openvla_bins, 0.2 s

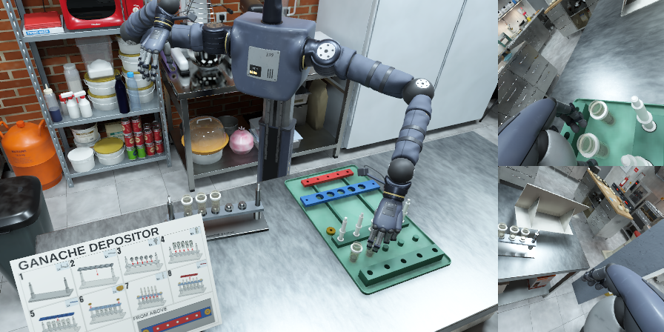R -299 -323 1262, -2 80 60, -40 55 -74, 96, tips 15 -12 123, 21 106 124, 4 106 125, -13 107 122, -28 104 102. L 377 221 1111, -2 80 60, 41 -54 73, 46, tips 15 -16 125, 24 -77 126, 7 -77 125, -10 -40 66, -22 -39 59. Base. Camera 914, 2 -80 -60

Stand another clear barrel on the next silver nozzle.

128 128 128 128 128 128 255 128 128 128 128 128 128 128 128 128 128 128 128 128 128 128 128 133 132 128 128 128 114 128 128 128 129 128 128 127 128 128 128 128 129 128 128 128 128 128 128
